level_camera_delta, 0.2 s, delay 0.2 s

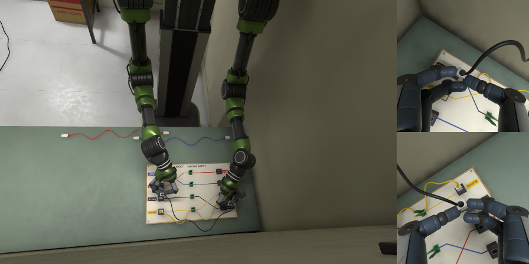R 31 1047 179, -6 81 -58, -93 16 33, 6, tips 0 -12 131, 12 14 132, -12 7 129. L 326 1048 143, 14 82 -56, -87 -17 -47, 0, tips 0 9 129, 12 -16 133, -12 0 129. Base. Camera 1162, 16 89 42, 98 -18 0

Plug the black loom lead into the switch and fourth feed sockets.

R501454500500500500494t500504498i500491496m500500500 L500454500t500495497i500510496m500500500 B500500500
